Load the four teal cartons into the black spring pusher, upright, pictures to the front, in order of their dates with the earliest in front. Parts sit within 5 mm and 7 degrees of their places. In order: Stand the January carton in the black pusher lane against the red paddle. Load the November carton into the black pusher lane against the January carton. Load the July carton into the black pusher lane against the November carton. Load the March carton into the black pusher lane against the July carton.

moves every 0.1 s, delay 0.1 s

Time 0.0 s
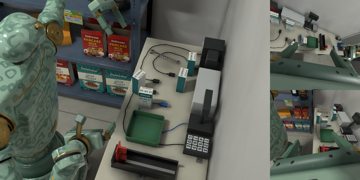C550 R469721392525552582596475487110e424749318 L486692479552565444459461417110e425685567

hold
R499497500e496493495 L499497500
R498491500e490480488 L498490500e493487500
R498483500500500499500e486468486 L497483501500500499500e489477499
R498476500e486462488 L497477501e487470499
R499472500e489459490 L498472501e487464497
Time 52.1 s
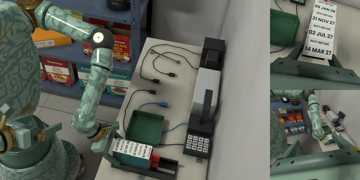C550 R434694378549552570587475458110e353705318 L487769391558580484472500404078e473687460

L482461505
L480456506500500500503
L482453509
L486453514
L494454521
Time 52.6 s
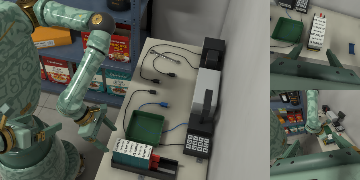C550 R434694378548552570587475458110e353705318 L478743395558580483472500404081e474668465

L501457527501499501507
L510468531
L515479530500500500500
L512489520
L506496509
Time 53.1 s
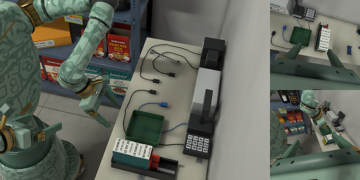C550 R434694379549552570587475458110e353705318 L482728410557580483472500404088e477657481

hold
L500499500
hold
hold
hold
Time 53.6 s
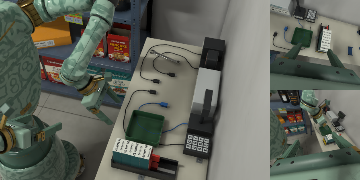C550 R434694379549552570587475458110e353705318 L483728410558580483472500404088e477657482

hold
hold
hold
hold
hold
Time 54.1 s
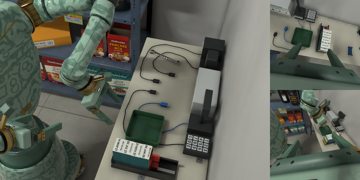C550 R434694378549552570587475458110e353705318 L483728410558580483472500404088e477657482

hold
hold
hold
hold
hold
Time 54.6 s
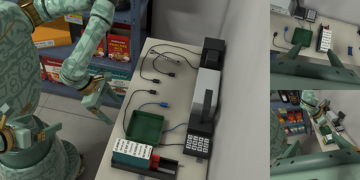C550 R434694378549552570587475458110e353705318 L483728410558580483472500404088e477657482

done
